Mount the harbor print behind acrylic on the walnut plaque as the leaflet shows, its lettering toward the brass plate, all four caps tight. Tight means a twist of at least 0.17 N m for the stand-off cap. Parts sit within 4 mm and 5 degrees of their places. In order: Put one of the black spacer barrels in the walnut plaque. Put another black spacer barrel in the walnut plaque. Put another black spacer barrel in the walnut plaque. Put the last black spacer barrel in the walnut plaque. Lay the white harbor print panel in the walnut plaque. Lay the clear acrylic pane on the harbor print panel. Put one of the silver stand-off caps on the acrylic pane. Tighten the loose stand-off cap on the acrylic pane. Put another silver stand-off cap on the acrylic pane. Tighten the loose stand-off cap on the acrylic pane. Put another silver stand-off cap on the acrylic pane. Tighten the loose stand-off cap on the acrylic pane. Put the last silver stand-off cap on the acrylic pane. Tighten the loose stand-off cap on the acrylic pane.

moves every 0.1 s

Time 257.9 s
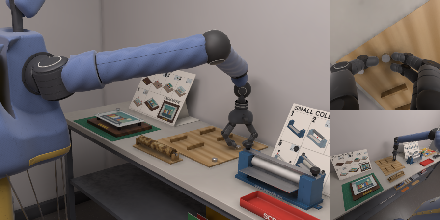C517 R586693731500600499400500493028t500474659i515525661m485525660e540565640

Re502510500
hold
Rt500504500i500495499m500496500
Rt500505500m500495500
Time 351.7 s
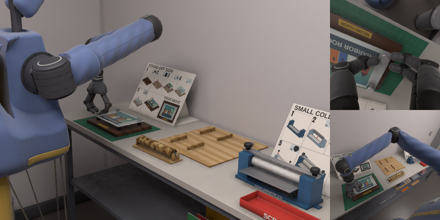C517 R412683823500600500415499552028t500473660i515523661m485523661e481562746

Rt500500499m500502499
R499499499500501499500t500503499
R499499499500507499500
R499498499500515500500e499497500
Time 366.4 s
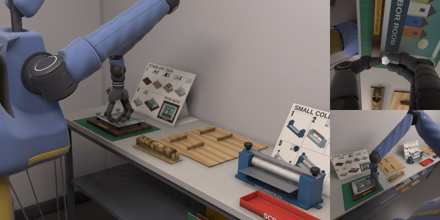C517 R443682783500600500574500567012t500481658i515515660m485516660e498529715

R499500501500521500500
R498500501500540499500
R498500501500549499500
R498500501500550500500e511516498
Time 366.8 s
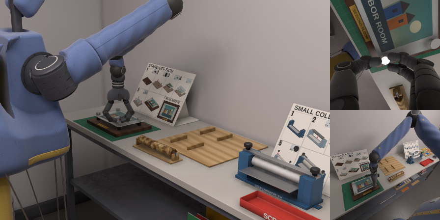C517 R443682783500600500599500517012t500481658i515515660m485516660e501534714

R499500501500551500500
R499500501500551500500
R498500501500551500500
R498500501500551500500e509516499
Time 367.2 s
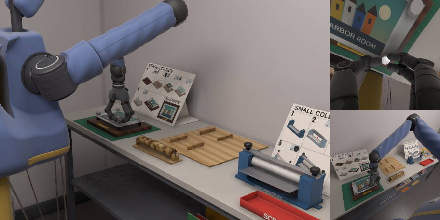C517 R443682783499600500584501445012t500481658i515515660m485516660e506541713

R499500501500551499500
R499500501500550499500
R499500501500551500500
R499500501500551500500e508516498
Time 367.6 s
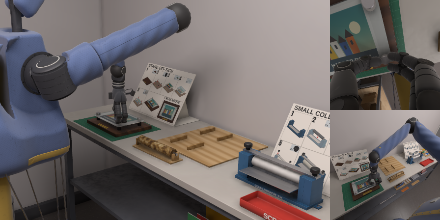C517 R443682783500600500525500403012t500481658i515515660m485517660e510547712

R499500501500551500500
R499500501500551500500
R499500501500550500500e507516499
R499500501500549500500
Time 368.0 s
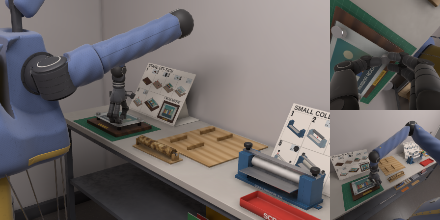C517 R444682783500600500453500412012t500481658i515515660m485517660e513553711

R498500501500549500500
R498500500500549500500e505514499
R498500501499549499500
R498500501499549499500
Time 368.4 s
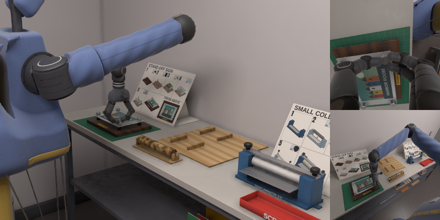C517 R444682783500600500407500464012t500481658i515515660m485517660e514558711

R498500501500549500500e506515498
R498500501501549500500
R498500501500549500500
R498500501500549500500e504513499
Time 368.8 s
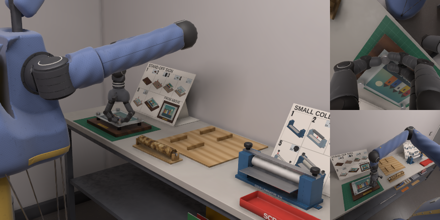C517 R444682783500600500406500534012t500481658i515515660m485516660e517564711

R498500501500549500500
R498500501500549500500
R498500501500549500500e502512500
R498500501500547500500e497492501
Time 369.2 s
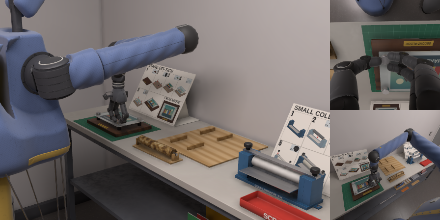C517 R443682783500600500451500587012t500480658i515514660m485516660e518568710

R498500501500545500500e496489501
R498500501500546500500
R498500500500547500500e503511499
R498500500500546500500t500505499m500495498
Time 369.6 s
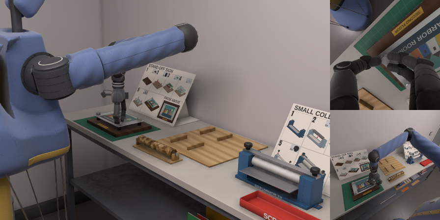C517 R443682783500600500517500599012t500480658i515514660m485516660e517567711

R498500500500532500500t500502499i500499499m500498499e500502500
R498500500500513500500t500499500i500501500m500501500e498493500
Rt500498500i500502500m500502500e496488501
R499500500500497500500t500496500i500504500m500504500e497489500
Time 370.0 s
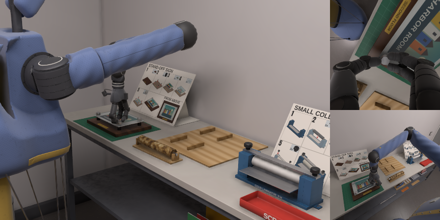C517 R443682783500600500536500593014t500479658i515515660m485517660e516564711

R499499500500481500500t500495500i500505500m500505500e497489500
R500498500500463500500t500496500
R499498500500453500500t500499500i500505500m500503500e497490500
R499500499500451500500
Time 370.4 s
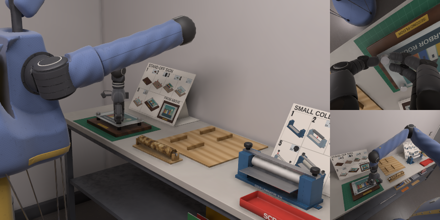C517 R443682783500600500483500599023t500475658i515521660m485522660e515559711

R499499500500452500500e496488500
R500498500500452500500t500500501
R500498500500452500500e496488500
R499499501500452500500
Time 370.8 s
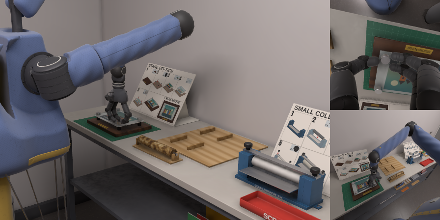C517 R444682783500600500422500563024t500475659i515522660m485522660e513554711

R499499501500451500500e494489502
R499499501500452500500
R499498501500453500500e495488500
R499499501500455500500e499497500
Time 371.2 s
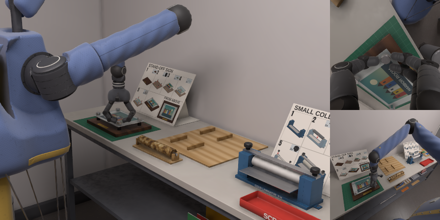C517 R444682783500600500400500498024t500475659i515522660m485522660e510549712

R498499501500455500500
R499499501500452500500
R498499501500450500500e494487501
R497499500500449500500
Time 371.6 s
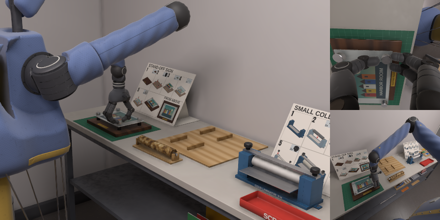C517 R444682784500600500426500433024t500475659i515522660m485522660e509545713

R497498500500450500500
R498498500500450500500e493487501
R499498500500450500500
R498499500500450500500e491486502
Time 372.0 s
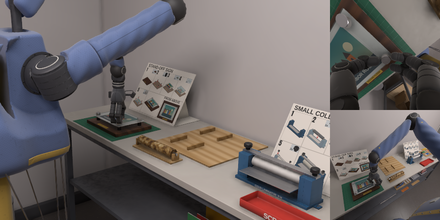C517 R443682784500600500490500400024t500475659i515522660m485522660e505539714

R497499500500450500500
R497499500500450500500e491486502
R498499500500450501500
R499498499500449501500e490485501
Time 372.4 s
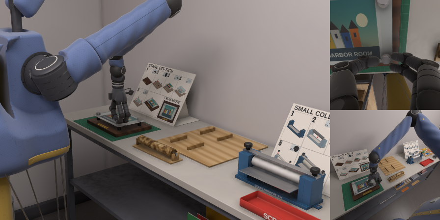C517 R443682784500600500560500420024t500475659i515522660m485522660e500533715

R498499499500450500500
R498498499501450500500
R498499499500450500500e489487502
R500498499500450500500
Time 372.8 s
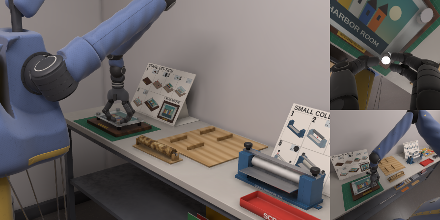C517 R443682783500600500598500482024t500475659i515522660m485522660e495526716

R499499499500450500500e487486503
R499499499500450501500t500506500i500496501m500496501
R499498499500450501500
R500499499500452500500i500495500m500495500e486488503
